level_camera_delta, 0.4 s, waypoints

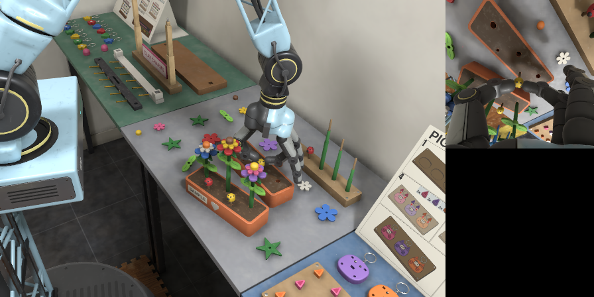R 111 696 815, -6 100 0, 97 5 -23, 12, tips 0 -21 158, 30 94 177, 0 15 160, -30 94 177. Camera 794, 1 63 78, 100 -2 0

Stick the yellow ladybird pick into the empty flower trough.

R501506500500500500488t500506497i500500500m500493496r500500500
